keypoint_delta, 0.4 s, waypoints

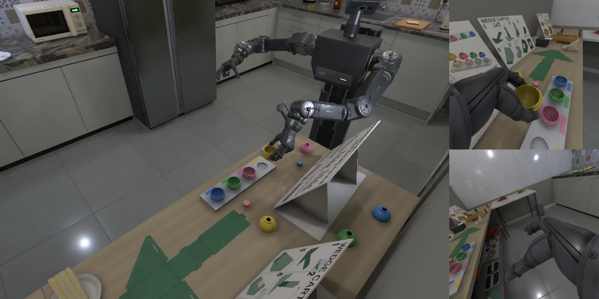R 22 565 1234, 7 53 -84, -100 0 -8, 81, tips 13 -11 103, 20 89 104, 5 90 105, -8 34 56, -18 33 50. L 180 645 749, -62 78 -2, -3 1 100, 53, tips 13 -6 105, 20 -71 105, 5 -72 105, -9 -35 47, -18 -35 43. Base. Camera 796, 0 65 76, 100 0 0

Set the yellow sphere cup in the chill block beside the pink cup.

Rt500500500r500500500l500499501 L520584527511503498501504527t501481498i499509499m500510498r500500500l500500500 B500500500
